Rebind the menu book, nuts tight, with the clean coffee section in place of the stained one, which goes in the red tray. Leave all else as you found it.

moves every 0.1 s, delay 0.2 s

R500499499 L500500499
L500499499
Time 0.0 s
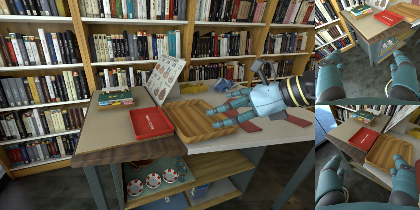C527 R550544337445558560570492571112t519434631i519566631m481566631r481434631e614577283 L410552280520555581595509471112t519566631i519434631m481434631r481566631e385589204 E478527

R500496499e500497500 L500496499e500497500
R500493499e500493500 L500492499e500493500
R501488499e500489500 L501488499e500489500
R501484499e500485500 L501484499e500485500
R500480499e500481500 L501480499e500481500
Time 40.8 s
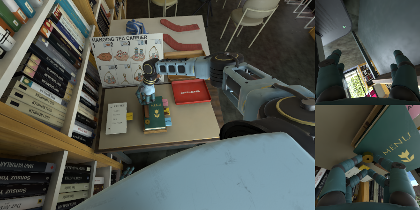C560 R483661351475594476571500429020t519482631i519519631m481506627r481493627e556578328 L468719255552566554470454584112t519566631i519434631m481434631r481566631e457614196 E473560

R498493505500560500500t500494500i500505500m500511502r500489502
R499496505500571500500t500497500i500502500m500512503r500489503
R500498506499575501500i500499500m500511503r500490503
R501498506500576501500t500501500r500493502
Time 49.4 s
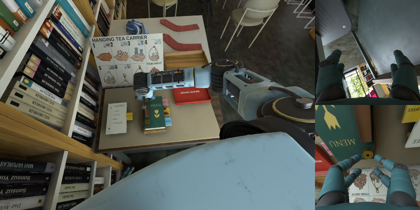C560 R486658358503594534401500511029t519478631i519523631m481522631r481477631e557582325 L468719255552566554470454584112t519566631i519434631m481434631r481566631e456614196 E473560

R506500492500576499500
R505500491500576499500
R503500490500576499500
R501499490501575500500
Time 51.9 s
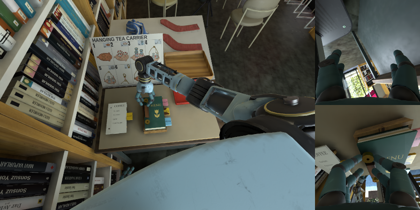C560 R485661350495594466599500487022t519482632i519520632m481517631r481483631e541594315 L468719255552566554470454584112t519566631i519434631m481434631r481566631e457614196 E473560

R506499500501447500500m500486494r500513494
R507499501501434500500t500514495i500479492
R508499503500427500500r500507497
R507499504500425499500e490491504
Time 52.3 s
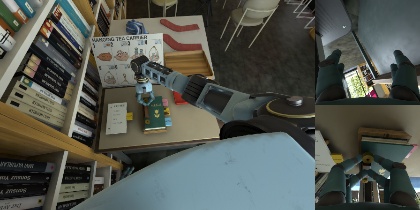C560 R487661350509594468596500529019t519483631i519519631m481506627r481494626e536591316 L468719255552566554470454584112t519566631i519434631m481434631r481566631e457614196 E473560

R506499506500425499500
R504499507500425500500
R503499507500424500500
R501499507500424500500
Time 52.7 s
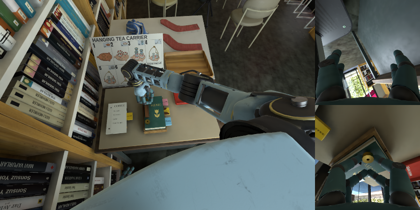C560 R489661352531594487541499591019t519483631i519519631m481506627r481494627e533588318 L468719255552566554470454584112t519566631i519434631m481434631r481566631e457614196 E473560

R499499507500424500500e529497509
R498499506500425499500e531493511
R496499505500425499500e534490512
R495500504499425499500e535489512
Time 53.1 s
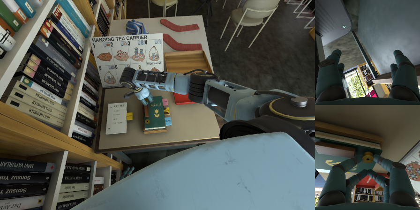C560 R489661356529594519447499585019t519483631i519519631m481506627r481494627e543588321 L468719255552566554470454584112t519566631i519434631m481434631r481566631e456614197 E473560

R494500503499425500500e536487511
R493500501499425500500
R493499499500425500500
R493500498500425500500
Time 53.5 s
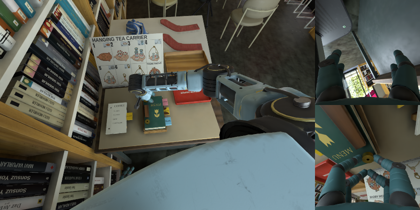C560 R487661357509594533403500526019t519483631i519519631m481506627r481494627e551585323 L468719255552566554470454584112t519566631i519434631m481434631r481566631e457614196 E473560

R493500496500424500500
R494500495500424500500
R495499493500424500500
R497499493500425500500
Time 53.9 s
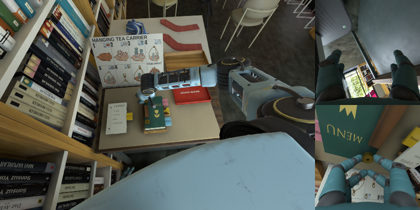C560 R484661357481594528418500443019t519483631i519519631m481506627r481494627e562580326 L468719255552566554470454584112t519566631i519434631m481434631r481566631e456614197 E473560

R498499493500425500500
R499500492500425500500
R500499492500424501500
R502499492499431501500e475502503
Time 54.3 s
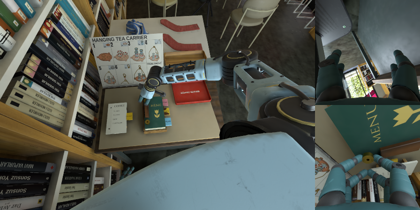C560 R482661354467594504490500400019t519483631i519519631m481506627r481494627e565575328 L468719255552566554470454584112t519566631i519434631m481434631r481566631e456614196 E473560

R502499494499442501500
R502499496500459500500
R501499497500477500500
hold
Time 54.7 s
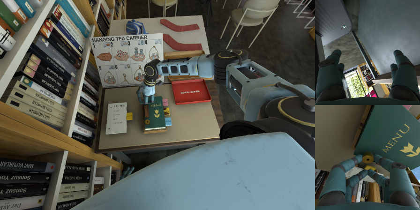C560 R483661351473594479561500421019t519483631i519519631m481506627r481494627e558575329 L468719255552566554470454584112t519566631i519434631m481434631r481566631e457614196 E473560

hold
hold
hold
R501493499
R501486499
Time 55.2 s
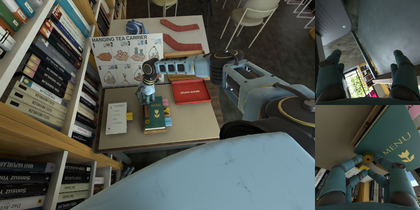C560 R483661351476594476571500430019t519483631i519519631m481506627r481494627e555576329 L468719254552566554470454584112t519566631i519434631m481434631r481566631e457614196 E473560

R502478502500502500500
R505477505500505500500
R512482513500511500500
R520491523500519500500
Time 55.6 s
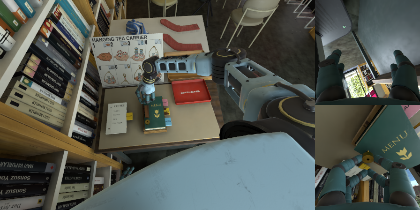C560 R483658351476594476571500429019t519483631i519519631m481506627r481494627e557574329 L468719254552566554470454584112t519566631i519434631m481434631r481566631e457614196 E473560

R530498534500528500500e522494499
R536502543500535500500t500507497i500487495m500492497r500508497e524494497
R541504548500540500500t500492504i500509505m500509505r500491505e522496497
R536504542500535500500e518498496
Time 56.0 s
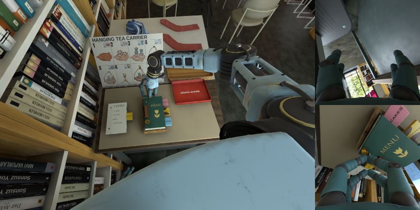C560 R488654358472594481557500418000t519493627i519505627m481506627r481494627e563572329 L468719255552566554470454584112t519566631i519434631m481434631r481566631e457614196 E473560

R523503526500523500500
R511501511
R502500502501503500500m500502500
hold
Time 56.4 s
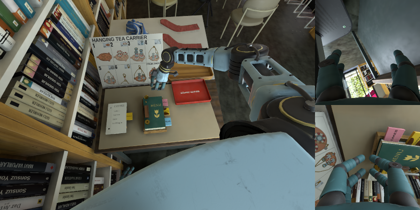C560 R500655372466594492521499402010t519486631i519512631m481513631r481487631e568571328 L468719254552566554471454584112t519566631i519434631m481434631r481566631e456614196 E473560

Ri500501500
R500499499500500500500t500498500i500502500m500502500r500499500
R498499498499504498500t500489500i500511500m500511500r500490500
R494499496498509495500m500510500
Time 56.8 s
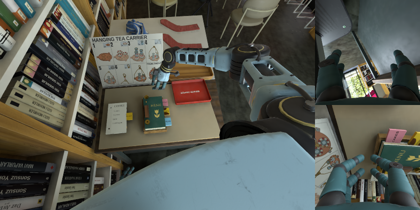C560 R500655373466594494518500402013t519485631i519514631m481515631r481485631e569571328 L468719254552566554470454584112t519566631i519434631m481434631r481566631e456614196 E473560

R488499493497518491500
R483498490495527486500
R479498488494534482500
R476497487493538480500
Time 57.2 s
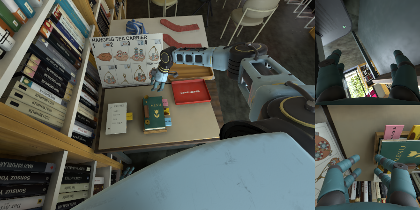C560 R498655372471596495505497400033t519475631i519524632m481524631r481476631e567570329 L468719254552566554471454584112t519566631i519434631m481434631r481566631e456614196 E473560

R475498487492540479500
R475498487492540479500
R476499487493540479500e441501496
R477498487493538480500e439502491
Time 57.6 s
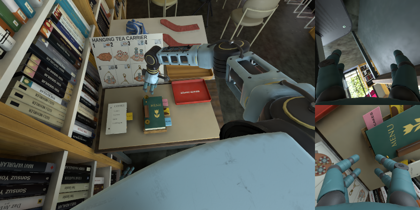C560 R491655368491599495462492408034t519474631i519525631m481525631r481475631e556570331 L468719254552566554470454584112t519566631i519434631m481434631r481566631e456614196 E473560

R481498489495532483500e445503488
R485498491496524487500e454504486
R491499494497515492500
R496499496
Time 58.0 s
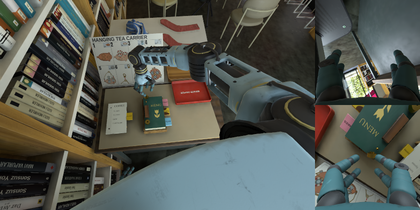C560 R485655364510599486427498432034t519474631i519525631m481525631r481475631e537570329 L468719254552566554470454584112t519566631i519434631m481434631r481566631e457614196 E473560

hold
hold
hold
R501505499501500500500
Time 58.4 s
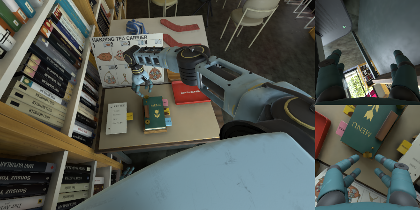C560 R483655363513598483421500439034t519474631i519525631m481525631r481475631e529571326 L468719254552566554470454584112t519566631i519434631m481434631r481566631e457614196 E473560

R501512499501501500500
R501518499
R501520499501502501500
R501518499
